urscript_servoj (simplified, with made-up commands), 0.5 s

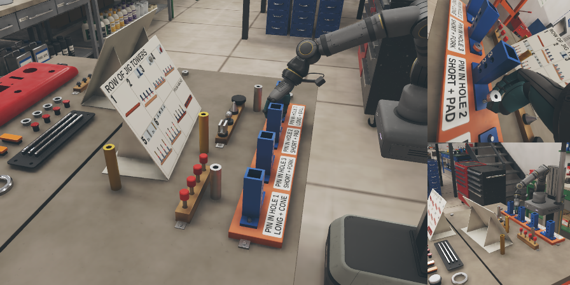R joints -66 36 -55 97 71 41 -67, 516 252 951, 1 0 -100, 72 69 1, 22, tips 12 20 105, 19 54 106, 4 54 105. Torso joints 530. Base. Camera 424 1296 1521, 23 -81 -54, -96 -27 0
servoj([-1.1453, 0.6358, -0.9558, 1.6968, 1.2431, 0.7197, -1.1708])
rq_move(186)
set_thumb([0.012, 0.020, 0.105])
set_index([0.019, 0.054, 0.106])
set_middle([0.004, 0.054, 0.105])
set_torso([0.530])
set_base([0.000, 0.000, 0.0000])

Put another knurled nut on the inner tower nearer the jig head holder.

servoj([-1.1373, 0.6430, -0.9415, 1.7013, 1.2556, 0.7104, -1.1868])
rq_move(233)
set_thumb([0.014, 0.033, 0.102])
set_index([0.018, 0.044, 0.103])
set_middle([0.004, 0.050, 0.104])
set_base([0.000, 0.000, 0.0006])
